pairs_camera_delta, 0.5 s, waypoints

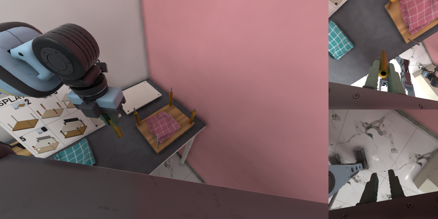R 313 665 598, 1 64 77, 99 11 -10, 22. L -160 37 360, 0 65 76, 99 12 -10, 17. Base. Head 8 50. Camera 1389, 0 -64 -77

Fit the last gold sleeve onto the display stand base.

R: position x=+0 y=+1 z=+0 | L: position x=+127 y=-16 z=+15 rotation rx=+0.1 ry=+5.2 rz=+5.6 grip=-17 | base forward=+0 left=+0 turn_left=+0.0 | head pan=+0.0 tilt=-0.1
